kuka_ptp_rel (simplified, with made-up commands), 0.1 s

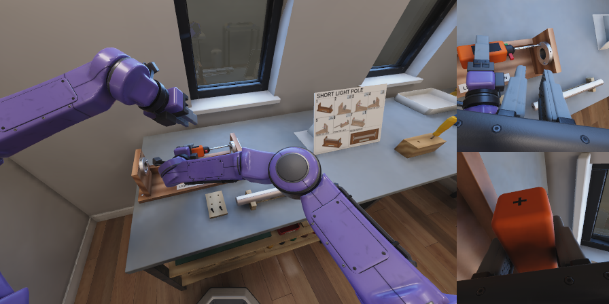R joints 101 -17 61 66 -111 -81 -148, 622 159 116, 88 -2 -47, 46 13 88, 46. L joints 122 51 85 108 77 79 36, 543 118 327, 51 -36 -78, -13 -93 34, 20. Torso joints 687. Base. Head 0 45. Camera 132 3 606, 71 0 -71, 0 -100 0

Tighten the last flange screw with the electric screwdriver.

R: PTP_REL {A1 0.06, A2 0.07, A3 -0.03, A4 0.13, A5 -0.01, A6 0.00, A7 0.09}
R: GRIP(36.2)
L: PTP_REL {A1 0.02, A2 -0.08, A3 0.00, A4 -0.02, A5 -0.03, A6 0.02, A7 0.06}
